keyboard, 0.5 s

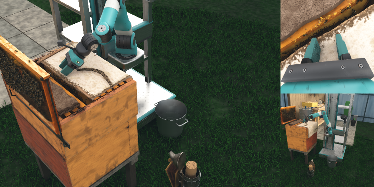R -400 948 1352, -72 64 -25, -33 0 94, 40. Camera 1790, -2 63 77, 100 3 0

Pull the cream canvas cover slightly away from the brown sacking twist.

> d20 r30 w3 e2
